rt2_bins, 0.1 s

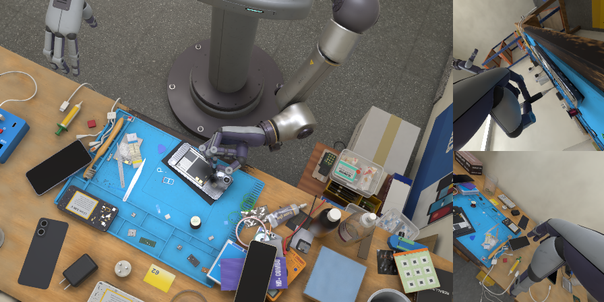R 562 -233 276, 0 0 -100, 100 0 0, 106, tips 16 -12 136, 28 115 137, 5 116 138, -18 116 134. L 692 108 96, 96 -26 -6, 25 97 -5, 0, tips 18 -40 113, 24 -60 114, 5 -32 78, -11 -28 71. Camera 1059 178 1154, -37 -4 -93, -28 96 7

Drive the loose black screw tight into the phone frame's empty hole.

0 128 128 128 128 128 128 0 128 128 128 128 128 128 128 128 128 128 128 128 128 129 128 128 128 152 254 128 128 128 128 128 128 128 128 128 128 128 128
